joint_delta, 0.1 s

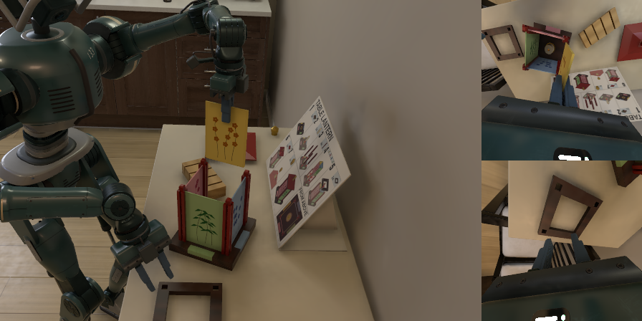R joints 87 51 -99 97 -109 62 -102, 554 -245 126, 38 6 -93, 39 89 22, 36. L joints 114 19 -96 70 -69 99 -121, 521 91 360, 0 0 -100, -13 99 0, 2. Torso joints 415. Base. Camera 981 -742 895, -37 73 -57, 88 48 5

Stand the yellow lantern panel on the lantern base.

L495500498502497495501498 B500500500
